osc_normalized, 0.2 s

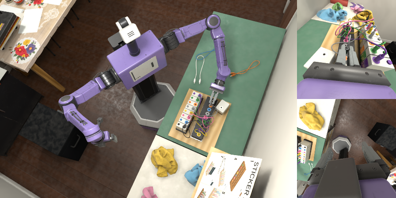R 440 -418 1210, 0 0 -100, -36 -93 0, 94. L 503 276 928, 50 -77 -39, -84 -54 0, 12. Base. Camera 901 -167 2490, -39 6 -92, 51 84 -17

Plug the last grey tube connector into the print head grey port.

[0.000, 0.000, 0.000, 0.000, 0.000, 0.000, -1.00, 0.097, -0.151, -0.032, -0.020, 0.005, 0.012, 1.00, 0.000, 0.000, 0.000]
